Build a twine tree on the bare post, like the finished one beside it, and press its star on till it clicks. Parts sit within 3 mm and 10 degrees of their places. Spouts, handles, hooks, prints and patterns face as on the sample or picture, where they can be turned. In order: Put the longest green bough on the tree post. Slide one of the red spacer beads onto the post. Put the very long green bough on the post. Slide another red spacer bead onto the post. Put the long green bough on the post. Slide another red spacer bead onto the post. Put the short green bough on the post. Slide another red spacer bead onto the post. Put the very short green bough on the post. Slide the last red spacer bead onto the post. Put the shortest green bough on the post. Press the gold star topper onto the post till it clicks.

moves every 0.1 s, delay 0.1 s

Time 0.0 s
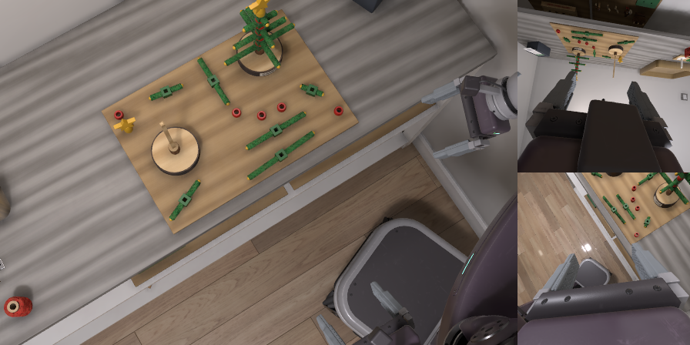C578 R582765328441580491485499599094e631653320 L541755248458566562415495448094e580651220

hold
B500502498
B501507493
B501515485
B502524477
B503531470
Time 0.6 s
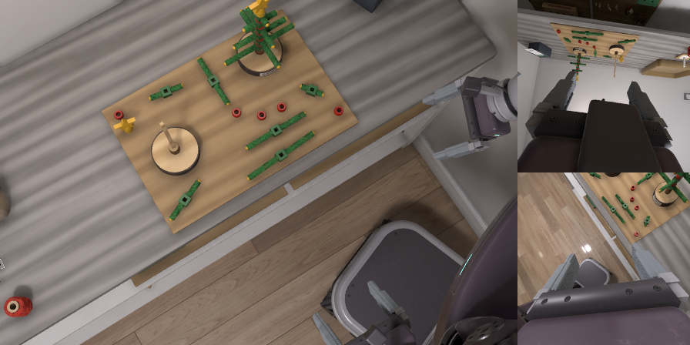C578 R582765327440580493488500599094e631653317 L539755248459566563413494450094e577651219

B505538463
B505544456
R499500500 L499500500 B506551450
B507556445
B508560441
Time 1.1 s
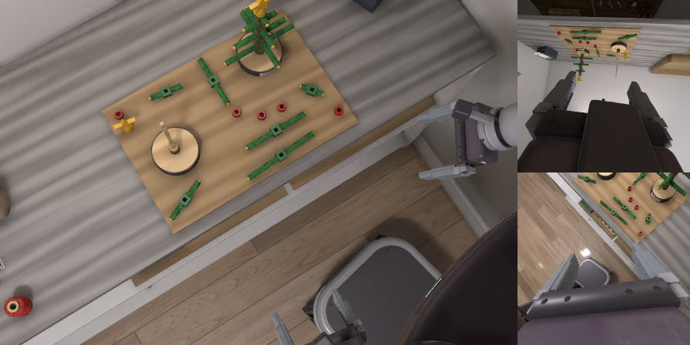C578 R577765317440580502503500600094e625653302 L522755247470566569407495464094e557651213

B509564437
B510568433
B510571430
B510572429
B510572429
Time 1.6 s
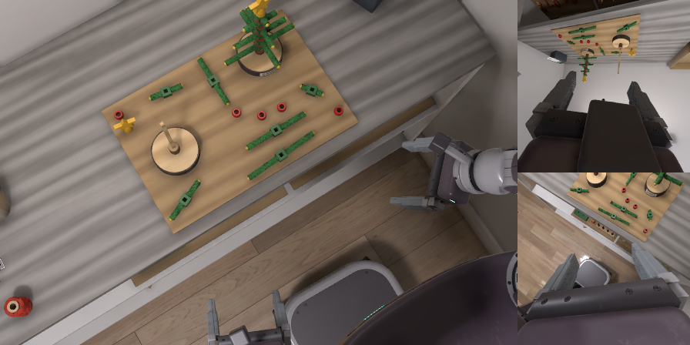C578 R566765305442580517527499596094e609653279 L495755250488566574401495488094e523651208

B511572429
B510572429
B510570430
B509567433
B509564437
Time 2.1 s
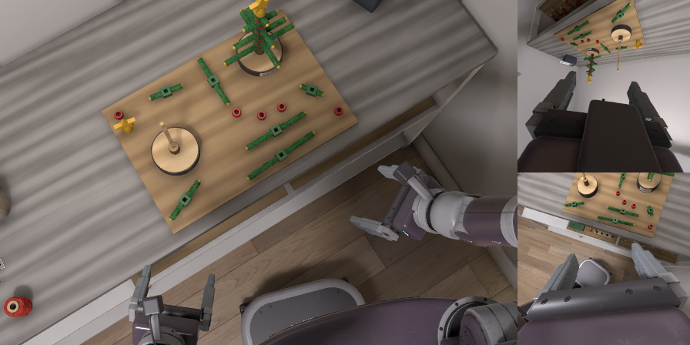C578 R552765295449580531551499586094e587653259 L469755260507566575401495514094e485651213

B508560441
B507555446
B506550452
B505544458
B504537464
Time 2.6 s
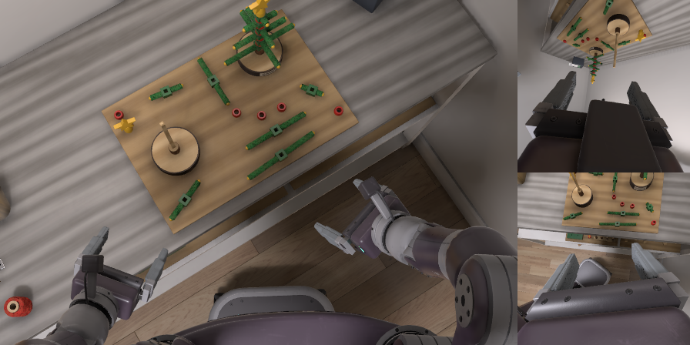C578 R539765291456580541567499574094e566653248 L451755273522566572406495534094e457651224

B503529470
B502522478
B502514486
B501507493
hold
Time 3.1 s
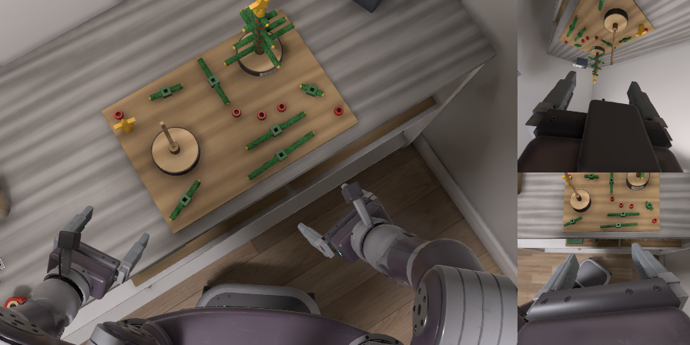C578 R534765290460580544574499568094e555653244 L445756279528566570409495542094e444651231

hold
hold
hold
hold
hold
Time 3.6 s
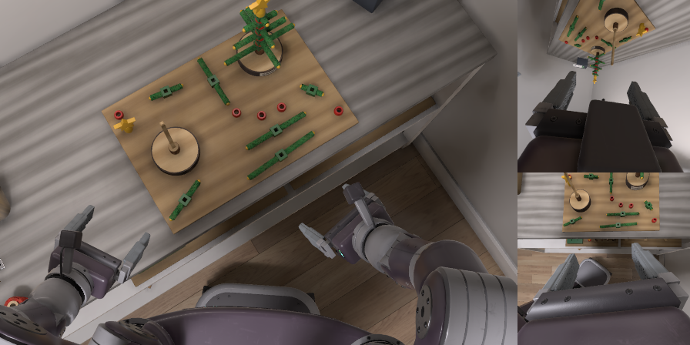C578 R534765290460580544574499568094e555653244 L445755279528566570409495542094e444651231

hold
hold
R501501500 L501500500
R500504500e500505500 L500504500e500505500
R500510500e500511499 L500511500e500511500
R500517499e500517499 L500517500e501517500
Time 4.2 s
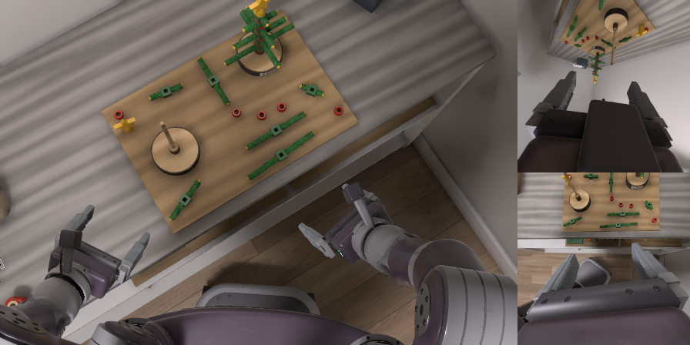C578 R534766290460580544574500568094e555654244 L445756279528566570409495542094e443651232

R500522499e500522502 L500522500e498522501
R500527500e501526504 L500526500e495526502
R500526500e500526503 L500526500e496525501
R500524500e500524501 L500524500e499524500
R500521500e500522499 L500522499e501522499
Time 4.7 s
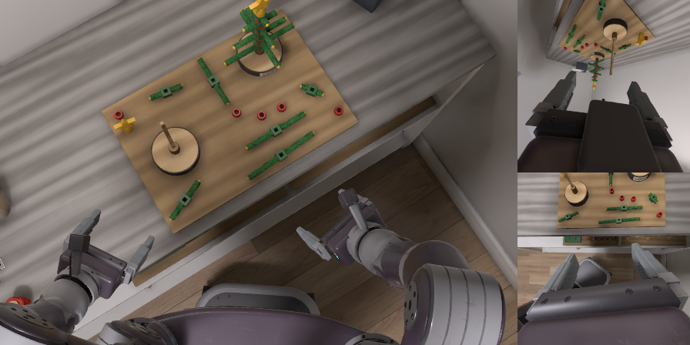C578 R534778290460580544574500568094e555665245 L445768280528566570409495542094e442663232

R501521500e500522499 L501521499e501522499
R501521499e500521499 L501520499e501521500
R500521499e500521499 L500520500e501521500
R500521500e500522500 L500522500e500522500
R500522500e500522500 L500522500e500523500
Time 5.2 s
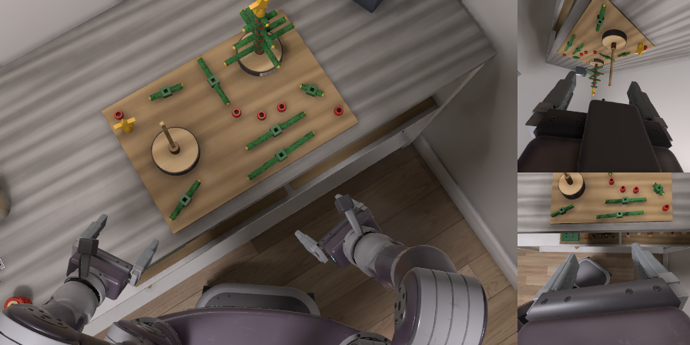C578 R534790289460580544574499568094e555677245 L445780279528566570409495542094e442675232

R500522500e500523500 L500522500e500523500
R500521500e500522499 L501521500e501522500
R500520500e500521499 L501521500e501521500
R501517500e500519497 L500517499e504519498
R501512500e499514495 L500512499e506514497
